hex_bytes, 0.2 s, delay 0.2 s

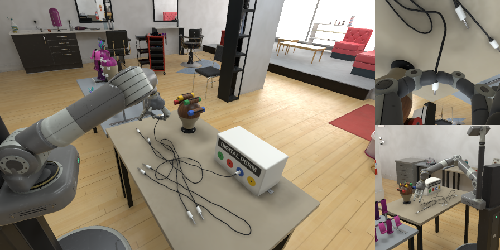R -148 595 1034, 14 95 28, -95 6 31, 0, tips 0 -14 158, 30 116 164, 0 8 160, -30 117 164. Camera 724, 2 52 85, 100 -3 0

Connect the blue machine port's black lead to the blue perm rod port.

84269172283E81EA96FFF80080080080080080080080080080080C7F2
